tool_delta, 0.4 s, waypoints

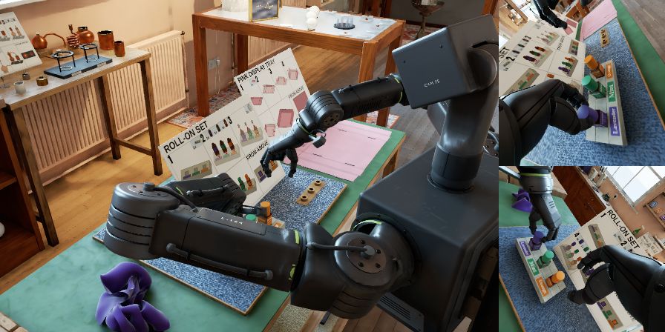R 79 607 961, 0 100 0, -99 0 14, 41, tips 12 12 105, 20 66 106, 6 67 106, -8 34 55, -18 33 50. L -33 704 842, 0 100 -2, -5 -2 -100, 17, tips 13 -24 104, 20 -54 105, 5 -54 105, -8 -34 51, -18 -34 45. Base. Camera 1678, 0 52 85, 100 0 0

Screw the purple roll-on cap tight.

R500500500500500500501t500500500i500500500m500500500r500500500l500500500 L499500500501500579485t501478492i498512496m500510496r500500498l500500498 B500500500
